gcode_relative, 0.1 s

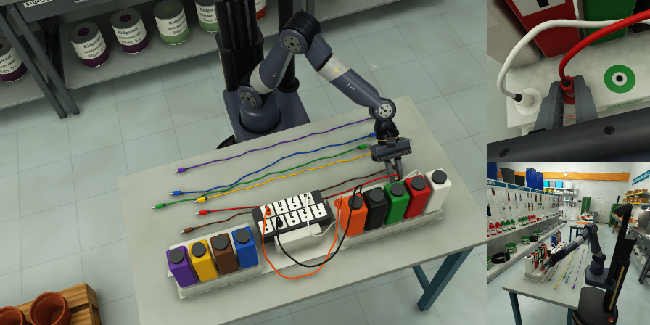R 551 307 87, 72 -1 -69, 1 -100 2, 15. Base. Camera 1222 -237 1443, -55 7 -83, 27 96 -10

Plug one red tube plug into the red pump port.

G91 G1 X-1.0 Y-0.2 Z-6.7 A0.0 B0.0 C0.0 S0.2
